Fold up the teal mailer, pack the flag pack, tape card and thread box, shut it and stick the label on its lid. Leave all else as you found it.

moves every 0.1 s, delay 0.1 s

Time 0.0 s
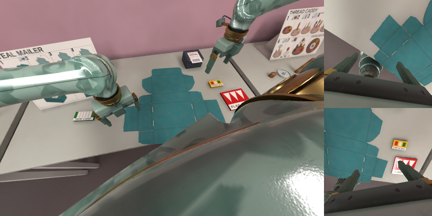C561 R561590355499600499583501556110e604497310 L462601296500600499583500556110e400535262 E467561

hold
B499499496
B496496484
B491493469
R503500499 L503499499 B487490454
B483488442
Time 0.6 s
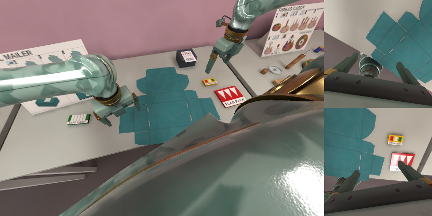C561 R561590355500600499583501556110e604497310 L462601296500600499583500556110e400535262 E467561

B481486434
B479486431
B479485430
B480486433
B483487438
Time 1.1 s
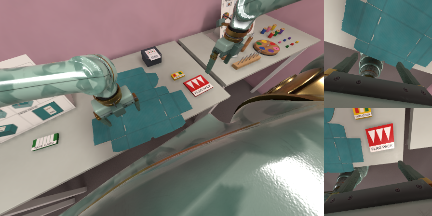C561 R561590355499600499583501556110e603497310 L462601296500600499583500556110e400535262 E467561

B486489449
R498499500 L498500500 B489492462
B493495477
hold
hold
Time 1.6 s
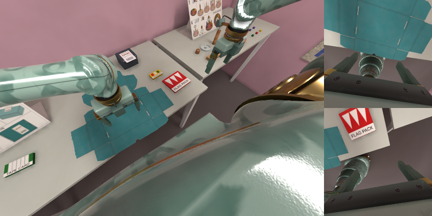C561 R561590355499600500583501556110e603497310 L462600296500600499583500556110e399535262 E467561

hold
hold
hold
E504499
E524494
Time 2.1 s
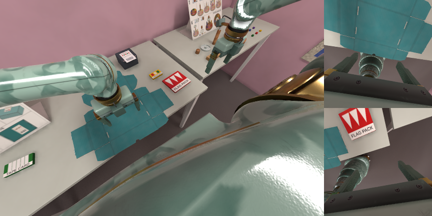C561 R561590355499600499583501556110e604497310 L462601296500600499583500556110e400535262 E467561

E554487
E585480
E603476
E602476
E580481
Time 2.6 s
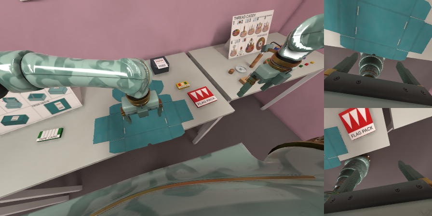C555 R604591319499600500598501518110e625498261 L490602305500600499598500518110e419536299 E490555

hold
hold
hold
hold
hold
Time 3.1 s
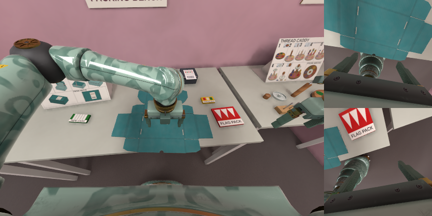C553 R616592301499600500600501502110e627499240 L501603305500600499600500502110e430537311 E500553

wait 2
L489508515504512497500
L479517531507525493500
L474520536508529492500
L474520536509529492500
L475519536509529492500
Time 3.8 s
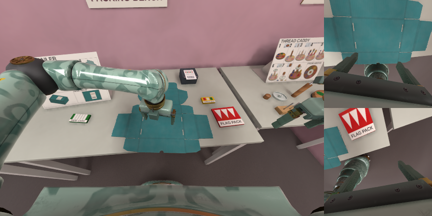C553 R616592301499600500600501502110e627499240 L493609317511599507594492467110e413551306 E500553

L475519535509529491500
L475519535508529491500
L475520535509529492500
L475520534509530492500
L476519534509530492500
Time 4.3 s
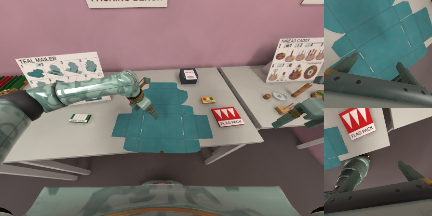C553 R616592301499600500600501502110e627499240 L480620336532594510561488422110e398564295 E500553

L476518534509529491500
L475519533509529491500
L475519533509529491500
L478517530508527492500
L487510518505517495500
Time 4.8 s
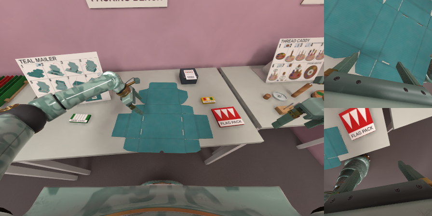C553 R616592301499600500600501502110e627499240 L466630354550586502510497401110e402572293 E500553

L497503506502506498500
L501499500501501500500
hold
hold
R500502499
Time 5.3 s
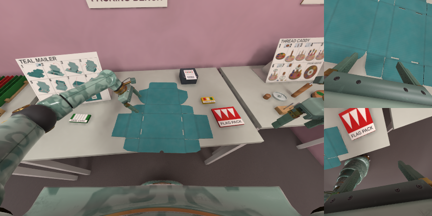C553 R616592301499600500600501502110e627499240 L464632358553585500499500400110e403573294 E500553

R499507497500498501500
R497513495501495503500e510517493
R495521495502492504500e515528490
R489528495502489505500e517536491
R481534496503485506500e517544494
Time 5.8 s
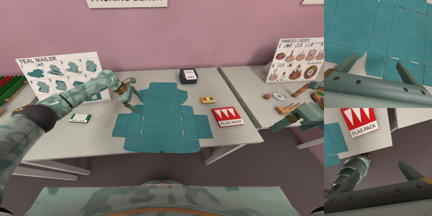C553 R615599299495600501599505511110e633510237 L464632358553585500500500400110e403573294 E500553

R471538500504481507500e516551499
R460539505506477508500e513557505
R448537510508474507500e509560511
R437533514510470506500
R429526518512468506500e496556531
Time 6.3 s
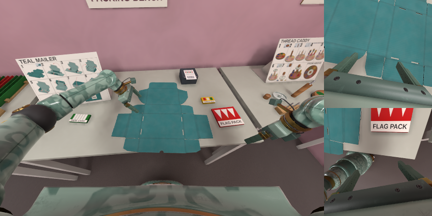C553 R593619301480598506585514551110e638540242 L464632358553585500500500400110e403573294 E500553

R424518519514466505500e490551537
R423509519516465503500e485543542
R425502516517467502500e481534543
R431496513517469501500e479525542
R439492508516472500500e478518538
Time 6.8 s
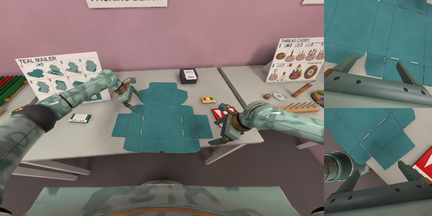C553 R553626310466593515536498593110e629562264 L464632358553585500500500400110e403573294 E500553

R450491505514477500500e480512532
R461491503512482500500e483507526
R473493501508488500500e488503518
R486496500504493500500e494501509
R495499499
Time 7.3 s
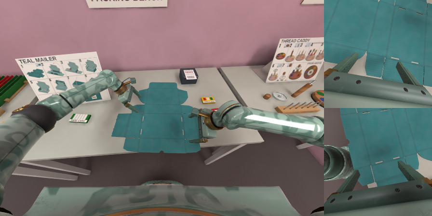C553 R531622312460589522501477597110e621566277 L464632358553585500500500400110e403573294 E500553

hold
hold
R499502498501500500500 L501501501
R491514487504500500500 L510508510
R481528476508500500500 L520515520
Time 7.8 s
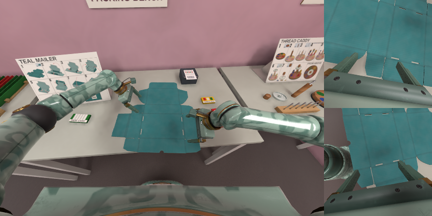C553 R529623311460589523500475597110e620569276 L464633358553585500500500400110e406574295 E500553

R476534471510500500500 L526519524
R477533472511500500500 L525519523
R482528478515500500500 L515516513501500500500
R488522486520500500500 L505512504
R494514496520500500500 L500511500
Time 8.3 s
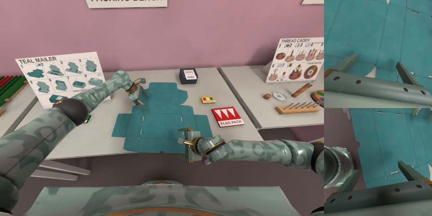C553 R519640298460581542501454589110e612588267 L474642368553585499499500400110e427575301 E500553

R499508506517500500500 L500510500
R500501513511499500500 L501506500
R499494516
R496478516498500500500
R494464512492501500489e497489524
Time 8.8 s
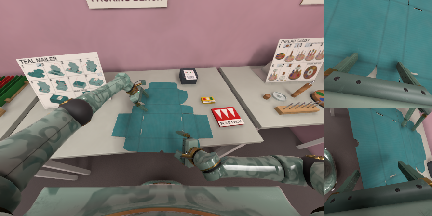C553 R517641303459571558500437577110e611590266 L474644369553584500499500400110e429575302 E500553

R493460511488501500500e496484531
R493461514485500500473
R492461517484500500500
R492461520484500501483
R492463523484501501500
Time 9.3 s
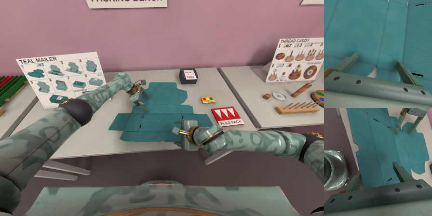C553 R513620309459583538500458591068e608579284 L474644369554584500500500400110e429575302 E500553

R492466528485501500485
R492469532486500500500
R492471535487500500488
R492475539489500501500
R492480541490500501483
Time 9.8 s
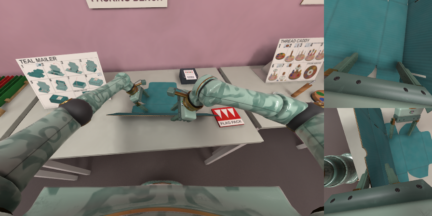C553 R509603325459590516500483598039e600565298 L474644369554584500500500400110e429575302 E500553

R495485542491501500500
R498488540492501500478
R499493526495500500500
hold
hold
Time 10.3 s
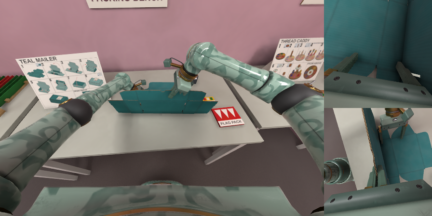C553 R507597342460591503499497600002e591559304 L474644369554584500500500400110e429575302 E500553

R501499500
hold
hold
R500503485498501501500
R500507470496501501500
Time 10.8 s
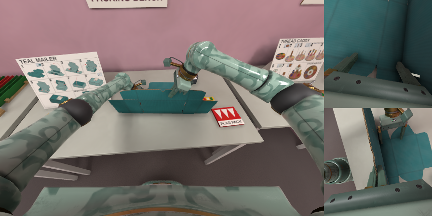C553 R507598340459591503500496600002e592560304 L475644369554584500499500400110e429575302 E500553

R500512465
R500515465
R499519467
R499522469 L500507499
R500526471
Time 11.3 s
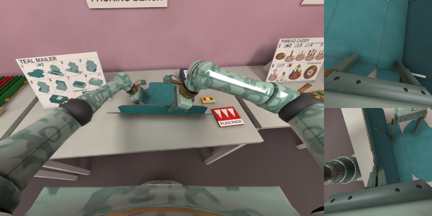C553 R507607322459591503500497600002e598565299 L474644369554584499499500400110e429575302 E500553

R500528475 L500504499
R500530482 L500492500
R500533489e500523488 L500476501
R500535494e498523487 L500463500
R500537497499500500500e496521488 L500460498
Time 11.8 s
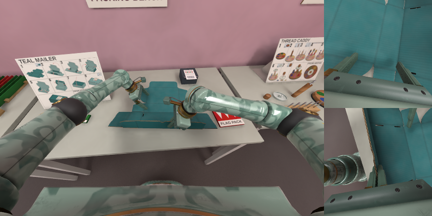C553 R507623313459591501500499600002e599576292 L474635368553585500500500400110e422573301 E500553

R500534500 L500464497
R500530502 L499471493500500501487
R501517502 L494483479500500507500
R500507500 L489494462500501514474
R500502499 L486499453500501518500
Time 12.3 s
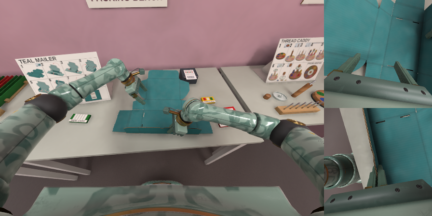C553 R507636314459591501500499600002e598582288 L472623359544590500499501400084e408568299 E500553

L485499452500500519488e474484493
R500502499 L485499453499500519500
R500502499 L485499453499500519487
R500502499 L485499453500500519500
L485499453500500517485
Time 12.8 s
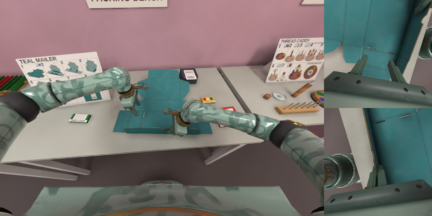C553 R507637314459591501501499600002e598583288 L464622333510599501500501400059e397560296 E500553

R500501499 L487500454499501511500
R500502499 L490501453499501505486
L490502453499500501500
R500502499 L491503456
L495502472
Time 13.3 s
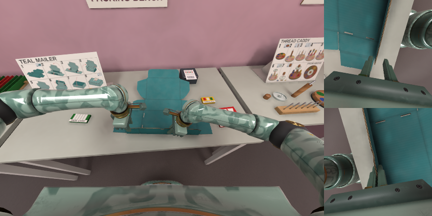C553 R507637314459591501501499600002e598583288 L459623309501600501499501400030e389558290 E500553

hold
hold
R500500500
L500502500500500500495
L498515501
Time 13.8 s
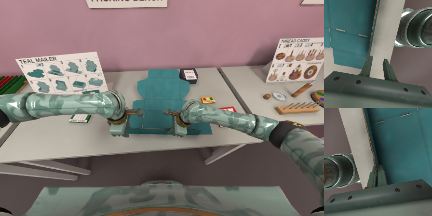C553 R507638314459591501501499600002e598583288 L458623306500600500499500400028e389558289 E500553

L496529503500500500492
L494536504
L495533504500501500500
L497520508
L500506514500500500525
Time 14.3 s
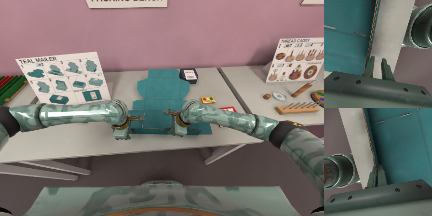C553 R507637314459591501501499600002e598583288 L456639309500600500499500400020e389566287 E500553

L504500518
L508499520500500500540
L517499517500500500517
L526499512501500500504
L531499506
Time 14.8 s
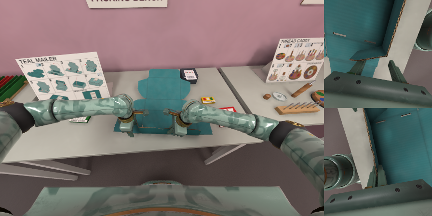C553 R507638314459591501501499600002e598583288 L463639318500600500499500400064e397567293 E500553

L532500501
L532500494
L529499489
L518499491
L506500496500500500497
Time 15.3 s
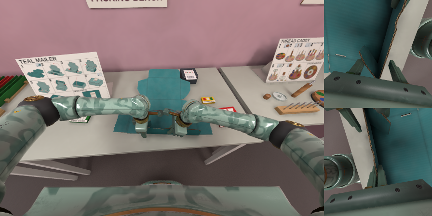C553 R507638314459591501501499600002e597583288 L478639316500600500499500400064e409569299 E500553

hold
L500500500500500499460
L500499499500500499460
L500499499500500500481
hold
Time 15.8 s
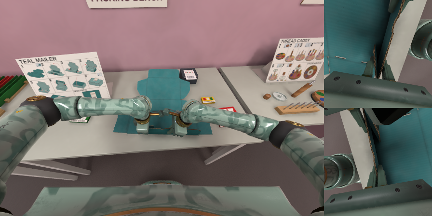C553 R507638314459591501501499600002e598583288 L478639315500600500499500400012e409569299 E500553

L500497500500500500540
L500482500500500500540
L498466502500500499540
L490464511499500497514
L481472521499500494495
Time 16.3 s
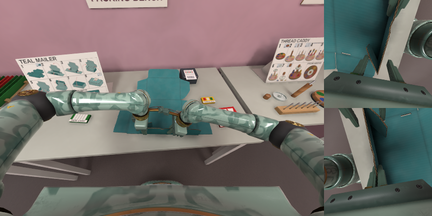C553 R507638314459591501501499600002e597583288 L476627317502600500499500400056e405562300 E500553

L477485531499500489500
L475496539500500485483
L474502542500500483500
L474502543500500482491
L474502542500500482500
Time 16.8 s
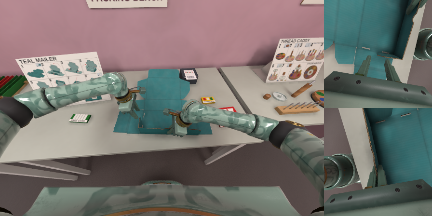C553 R507638314459591501501499600002e598583288 L463624338529596499499499400030e393564291 E500553

L474502542500500482491
L475502542500500482500
L476504540500500483479
L482517534500500488500
L489532527
